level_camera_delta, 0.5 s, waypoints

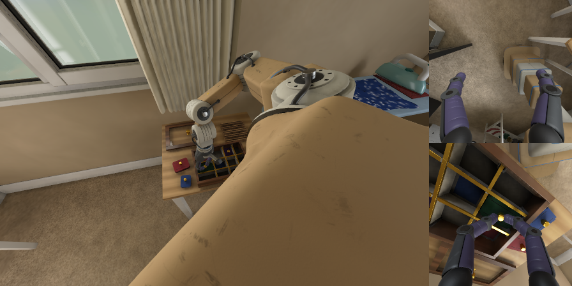R -43 606 313, -4 100 -3, -69 -5 -72, 8, tips 0 -12 146, 0 13 146. L -419 335 -155, 0 100 0, 53 0 85, 126, tips 0 75 146, 0 -74 147. Base. Head -58 54. Camera 655, 0 81 59, 100 0 0

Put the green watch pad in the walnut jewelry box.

R499510500500500500492t500511495i500485494 L500500500 B500500500 E500500
